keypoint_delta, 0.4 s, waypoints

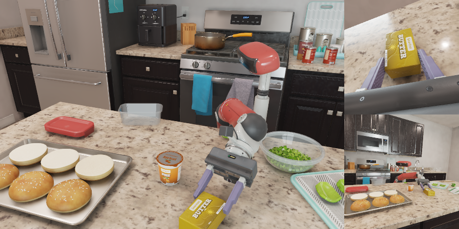R 86 418 469, -53 43 -73, -81 0 59, 62. Camera 1369, 0 41 91, 100 0 0

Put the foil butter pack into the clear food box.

R523475643504498504529499472
